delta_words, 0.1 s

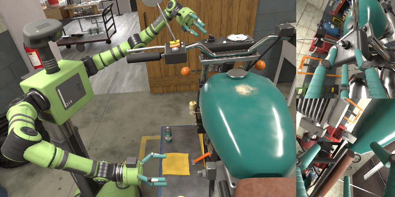R -22 612 449, 99 3 -10, 10 -43 90, 102. L 198 285 932, 41 32 -86, -85 48 -23, 42. Camera 1714, -8 55 83, 99 14 0

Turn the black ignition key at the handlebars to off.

R left 1 up 28 away 1 tipaway 0 L up 28
